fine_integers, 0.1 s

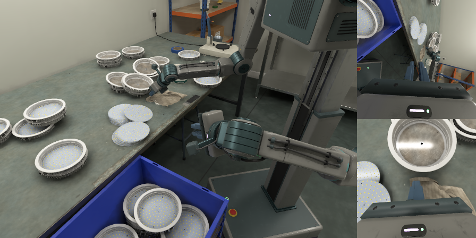R 556 -437 796, 46 -46 -76, -71 -71 0, 0. L 463 171 1003, 24 -83 -51, 10 -50 86, 12. Camera 607 657 1412, -15 -79 -59, -98 19 -1
55601,-43668,79558,25138,-10420,9303,0,46312,17135,100256,20983,2537,1884,1241

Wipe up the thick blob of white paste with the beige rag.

50012,-41811,81797,24909,-10318,9651,4,46225,17150,100278,20978,2519,1889,1241
